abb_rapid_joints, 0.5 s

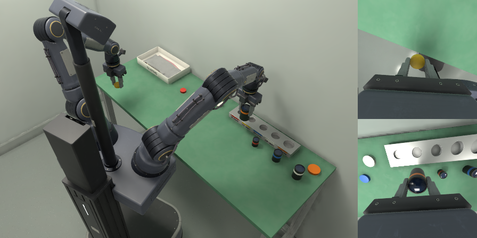R joints 27 28 14 84 -28 66 13, 489 -393 986, 1 1 -100, -31 -95 -1, 46. L joints -10 8 -13 122 -24 52 13, 349 256 981, 0 1 -100, 0 -100 -1, 38. Torso joints 530. Base. Camera -549 -680 2002, 59 37 -72, 52 -86 -2
T_ROB_R: MoveAbsJ [27.3,27.9,13.6,83.6,-27.5,65.7,13.1], vmax, fine, tool0;
T_ROB_R: g_MoveTo 46.1;
T_ROB_L: MoveAbsJ [-10.1,8.1,-12.7,121.7,-23.9,51.7,12.7], vmax, fine, tool0;
T_ROB_L: g_MoveTo 38.1;
Set_torso [529.6];
Set_base [0.0,0.0,0.0];

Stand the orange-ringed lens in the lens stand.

T_ROB_R: MoveAbsJ [35.0,30.8,11.9,73.2,-25.6,69.2,0.3], vmax, fine, tool0;
T_ROB_R: g_MoveTo 36.1;
T_ROB_L: g_MoveTo 28.4;
Set_base [0.0,-0.2,0.0];
